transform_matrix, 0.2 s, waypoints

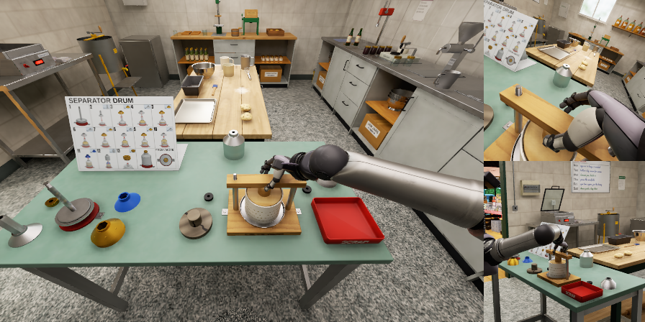R 487 -41 167, -5 48 -88, 100 8 -1, 51, tips 13 7 105, 20 71 105, 5 71 106, -8 34 55. Base. Camera 127 11 554, 75 4 -66, 5 -100 0
matrix: -0.061 0.997 -0.048 0.487 0.874 0.076 0.480 -0.041 0.482 -0.012 -0.876 0.167; gripper: 0.051; thumb: 0.013 0.007 0.105; index: 0.020 0.071 0.105; middle: 0.005 0.071 0.106; ring: -0.008 0.034 0.055
base: 0.000 0.000 0.000

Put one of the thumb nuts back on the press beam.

matrix: -0.081 0.996 -0.047 0.488 0.877 0.094 0.471 -0.042 0.473 -0.003 -0.881 0.190; thumb: 0.013 0.008 0.105
